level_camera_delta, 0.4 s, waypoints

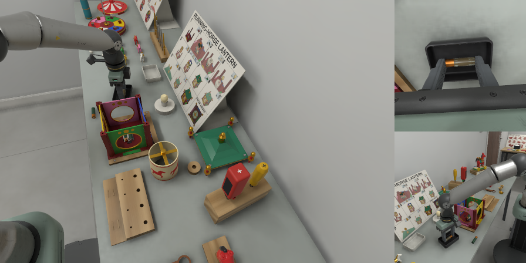R -259 654 702, 0 100 0, -7 0 100, 47. Base. Camera 684, 6 79 61, 100 -8 0

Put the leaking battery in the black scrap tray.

R499501501500500500511 B499500500
